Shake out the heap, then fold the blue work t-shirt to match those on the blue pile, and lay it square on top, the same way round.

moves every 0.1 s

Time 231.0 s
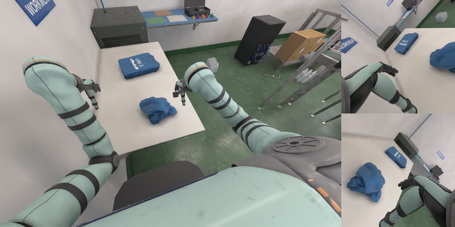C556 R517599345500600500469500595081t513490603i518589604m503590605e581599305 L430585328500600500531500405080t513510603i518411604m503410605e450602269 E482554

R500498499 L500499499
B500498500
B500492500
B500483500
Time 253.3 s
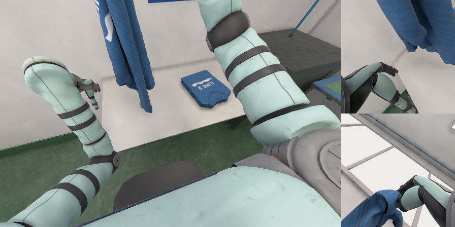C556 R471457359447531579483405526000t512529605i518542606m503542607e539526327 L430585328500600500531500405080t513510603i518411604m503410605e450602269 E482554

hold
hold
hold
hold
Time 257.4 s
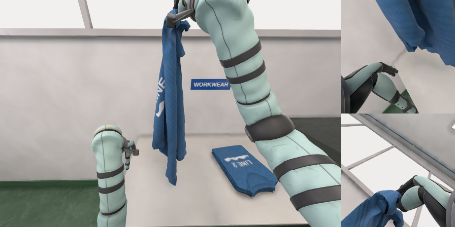C525 R511469357473531591491405530001t511529605i518542606m503542607e566538307 L462597340500600500502500400080t513510603i518411604m503410605e464614277 E499523

hold
hold
hold
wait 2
R501497498500503500500 L501499497501499497500t500498501i500502501m500503500
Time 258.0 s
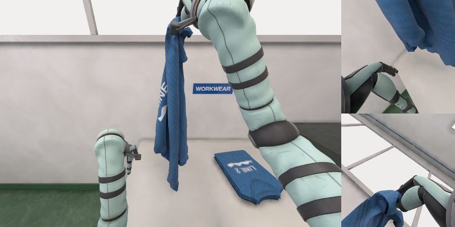C524 R512469357474531592491405530001t511529605i518542606m503542607e567539306 L463598340500600500501500400080t513510603i518411604m503410605e465614277 E500522

R502496498500506501500 L502500495502498494500t500492501i500508501m500508500e492505496
R502495499499509501500 L503501493503496491500t500489501i500511501m500512500e486509494
R502494499498511500500 L503502492504495488500t500494500i500507500m500510500e482512491
R502493499499512500500 L503503491504495487500t500496500i500504500m500505500e480513489
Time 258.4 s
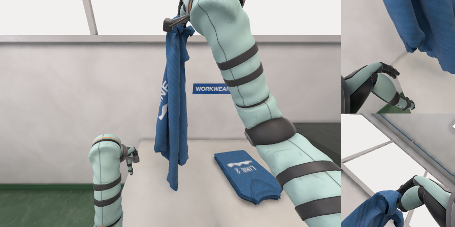C524 R513468358483532593495405532001t511529605i518542606m503542607e563536306 L465599338510599504506503400068t513501605i518421606m504420605e460618274 E500522

R503493500499512501500 L504503491504495486500t500496500i500502500e477513488
R503494500498512501500 L505503491504495486500t500481500i500512500m500506500e475513487
R504494500498512501500 L505503491504495487500t500495500i500502500m500502500e474512485
R504494500499513500500 L505503491504495487500t500502500e474511483
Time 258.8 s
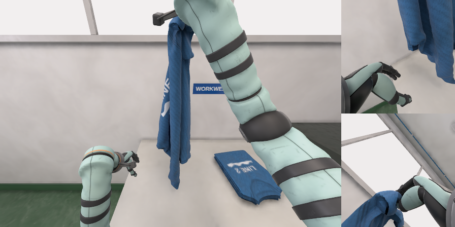C524 R515466359502535594503406535001t511529605i518542606m503542607e558532304 L468601335532594513516508402049t513489605i518429606m504426605e450624268 E500522

R504493499499513500500 L505503491504495486500m500498500e476511482
R504494499498512501500 L505503491504496486500e477510480
R504494500498512501500 L505503491505496487500e478509479
R505493500499512501500 L505504491505495487500e480509477
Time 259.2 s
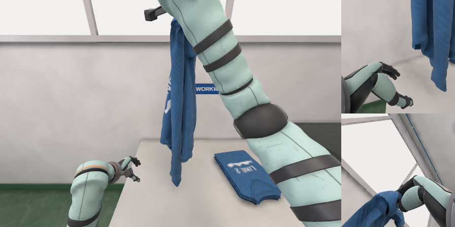C524 R518464359520538590511407536000t510529605i518542605m503542607e552527302 L471603332548585522525511404059t513496605i518425606m504425605e440629259 E500522

R505494500499512501500 L506504491504495486500e482508476
R505494501499512500500i495470480 L506503491504495486500e484506476
R504493501499512500500 L506503491504495487500e485505475
R505493500498512501500 L506504491504495487500e487505474
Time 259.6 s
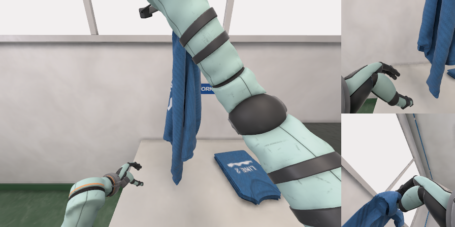C524 R520462361536540584518408535000t510529605i518542605m503542607e547522298 L474604328562571532535511407059t513496605i518425606m504424605e433632248 E500522

R505494500498512501500 L506504491504495486500e495506472
R505494501499512501500 L506504491505495487500e497505472
R506493501499512501500 L507504492505495487500e495503472
R505494501498512500500 L507504492504495487500e500503472
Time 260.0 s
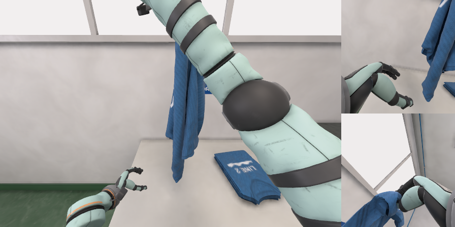C524 R522460362550543575526410534000t510529605i518541605m503542607e540515293 L477606326572555541544509411059t513497605i518425606m504424605e431634236 E500522

R504494500498511500500 L506504491504496487500e502503472
R503496498500506501500 L506504491505495487500e500502473
R502497497 L506504491505495488500e504501474
R503498499500500500500 L505502494503498492500
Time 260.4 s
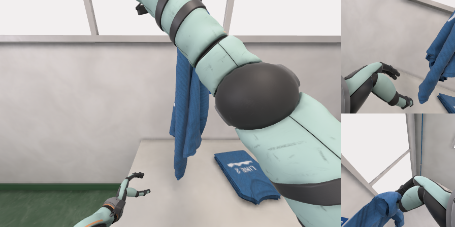C524 R523459362558544569530410532000t510529605i518541605m503542607e534509286 L479608323578537550552505415059t513497605i518425606m504424605e433634224 E500522

hold
L502499500500500500500
hold
hold
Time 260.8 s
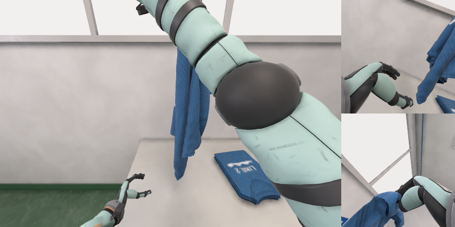C524 R523459362558544569530410532000t510529605i518541605m503542607e533509286 L480608322579535551553505415059t513496605i518425606m504424605e433634223 E500522

hold
R502498496 L501497497
R503498496 L502497497
hold
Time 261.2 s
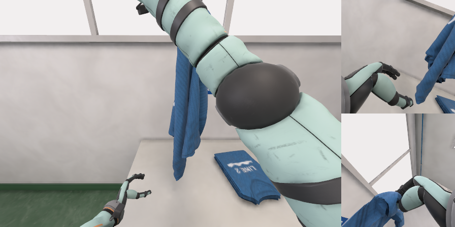C524 R524459362558544569530410532000t510529605i518541605m503542607e534510287 L480608322579535551553505415059t513496605i518425606m504424605e433635223 E500522

hold
hold
hold
hold
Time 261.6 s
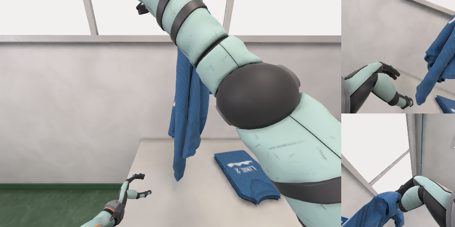C524 R524459362558544569530410532000t510529605i518541605m503542607e534510286 L480608322579535551553505415059t513496605i518425606m504424605e433635223 E500522

hold
hold
hold
L501498499
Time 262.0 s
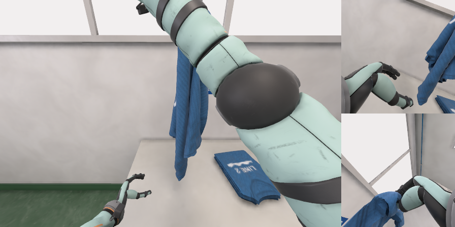C524 R524459362558544569530410532000t510529605i518541605m503542607e534510287 L480608322579535551553505415059t513496605i518425606m504424605e433635223 E500522

R502499498
hold
hold
hold
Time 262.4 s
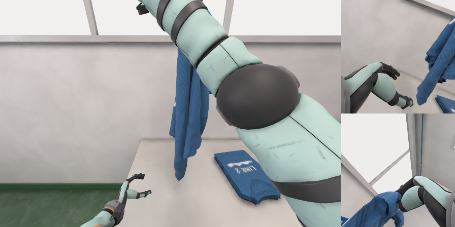C524 R524459362558544569530410532000t510529605i518541605m503542607e534510287 L480608322579535551553505415059t513496605i518425606m504424605e433635223 E500522

hold
hold
hold
hold
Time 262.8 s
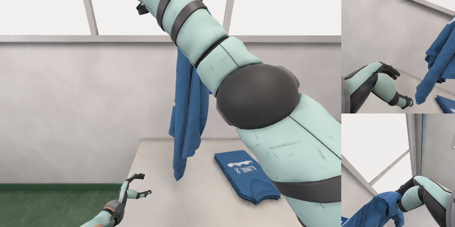C524 R524459362558544569530410532000t510529605i518541605m503542607e534510287 L480608322579535551553505415059t513496605i518425606m504424605e433635223 E500522

hold
Le497499502
Le477495509
Le456489518
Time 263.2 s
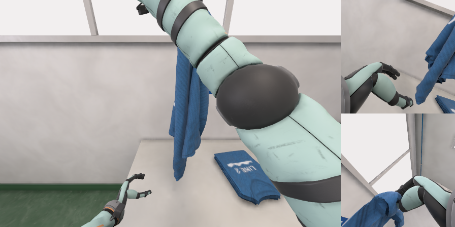C524 R524459362558544569530410532000t510529605i518541605m503542607e534510287 L480608322579535551553505415059t513496605i518425606m504424605e429634224 E500522

Le449483524
Le450478528
Le454474530
Le458470531
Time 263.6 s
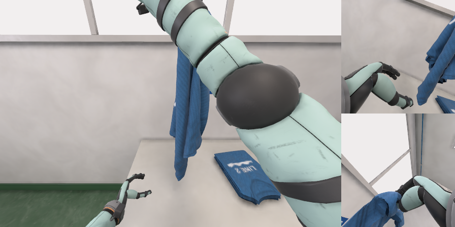C524 R524459362558544569530410532000t510529605i518541605m503542607e535510287 L480608322579535551553505415059t513496605i518425606m504424605e408625235 E500522

L502498499e463466533
Le468464534
L502498499500500500500t500505500i500495500m500496500e476468530
L504498498503498501500t500510500i500490500m500490500e492485518
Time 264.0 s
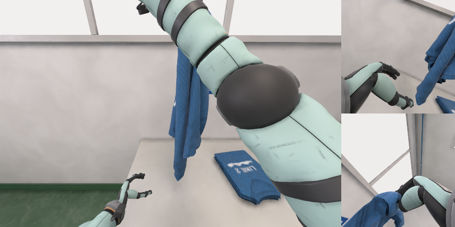C524 R524459362558544569530410532000t510529605i518541605m503542607e535510287 L480608322578535551553505415061t513498605i518424606m504424605e394611249 E500522

L508498497506496503500e507504507
L513498495510495504500e518517501
L516498495513493505500e524523497
L516498496513492506500t500501500
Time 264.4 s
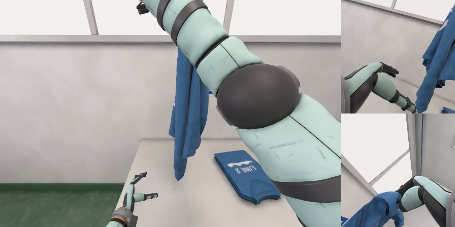C524 R524459361558544569530410532000t510529605i518541605m503542607e535510287 L485607321570530564560523423079t513506604i518415605m503415605e401616250 E500522

L516498496513492506500
L516498496513492505500
L516498497513493505500
L516498497514493506500e522510505
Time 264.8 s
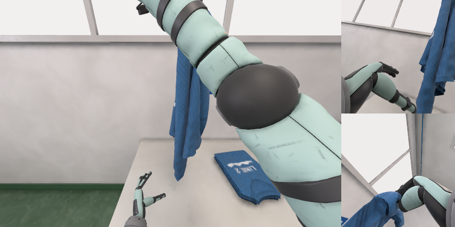C524 R524459362558544569530410532000t510529605i518541605m503542607e534510287 L492606320560521577566542438079t513507604i518415605m503415605e412624249 E500522

L516498497514492506500e522509506
L516498498513492505500e523508505
R502498498 L517498498513493505500e523506506
L517498498513493505500e522505506
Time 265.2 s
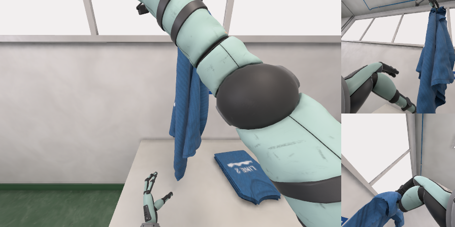C524 R524459362558544569530410532000t510529605i518541605m503542607e534510287 L498606320548509587568559457079t513507604i518415605m503415605e422628252 E500522

L516498498513492505500e522504507
L515498499514492506500e522503507
L516499499513493506500e522503507
L516498499513493505500e522502508
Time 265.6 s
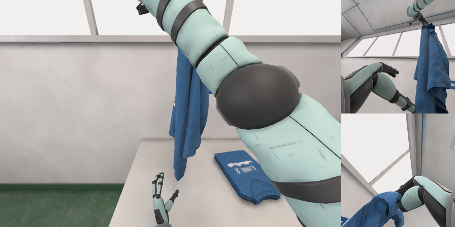C524 R524459362558544569530410532000t510529605i518541605m503542607e534510287 L504605320537494593566572478079t513507604i518415605m503415605e432629254 E500522

L516498499513492506500
L516497499511492508500
L516497500508491510500
L515498502507491511500
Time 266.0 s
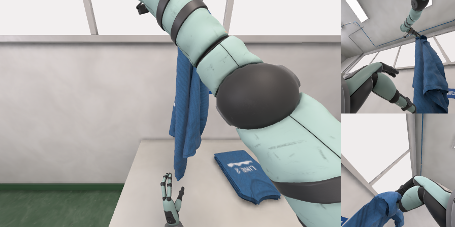C524 R524459362558544569530410532000t510529605i518541605m503542607e534510286 L511604321526483595558582499079t513507604i518415605m503415605e442629258 E500522

L515497503508491511500
L516497504508491510500
L516496505508491510500
L516496506507491511500
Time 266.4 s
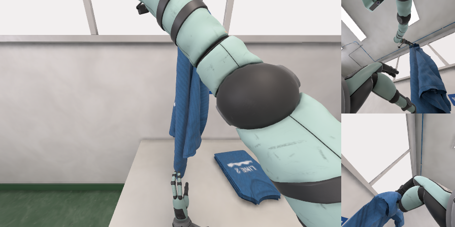C524 R524459362558544569530410532000t510529605i518541605m503542607e534510286 L517603323516475595545588516079t513507604i518415605m503415605e450627262 E500522

Ri495470480 L516497507507490511500
L515497509508490511500
L515497509508491511500e517486518
L515496509507491510500e517483521
